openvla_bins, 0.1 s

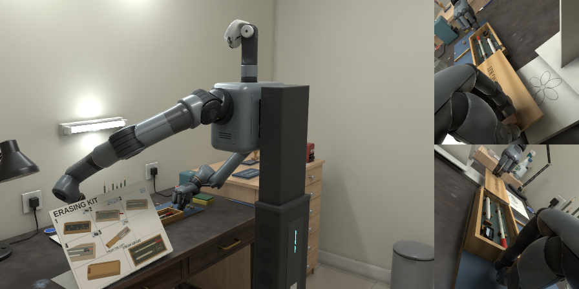R -178 300 1979, -29 96 -3, -76 -25 -61, 0, tips 14 38 123, 24 48 124, 6 44 69, -13 41 61. L -458 333 1626, 2 98 19, -63 16 -76, 9, tips 18 -35 123, 25 -61 125, 6 -61 124, -14 -43 56. Base. Camera 696, 0 -98 -19

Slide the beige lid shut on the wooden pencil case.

128 128 128 128 128 128 0 128 128 128 128 128 128 128 128 128 128 128 128 128 128 128 128 128 128 0 128 128 128 128 128 128 128 128 128 128 128 128 128 128 128
